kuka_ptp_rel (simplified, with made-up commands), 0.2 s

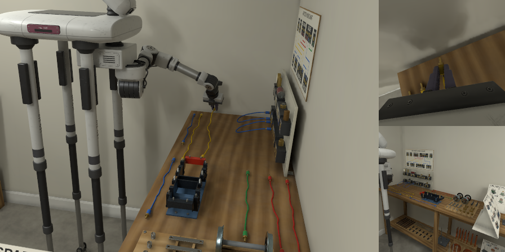R joints -98 104 109 104 118 68 -96, 580 503 48, 9 56 -82, 99 -17 0, 12. Torso joints 684. Base. Camera 740 -1475 717, -14 92 -37, 98 17 4

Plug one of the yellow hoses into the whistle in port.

PTP_REL {A1 0.67, A2 1.42, A3 -2.52, A4 -2.27, A5 -3.19, A6 -3.19, A7 9.23}
GRIP(0.0)
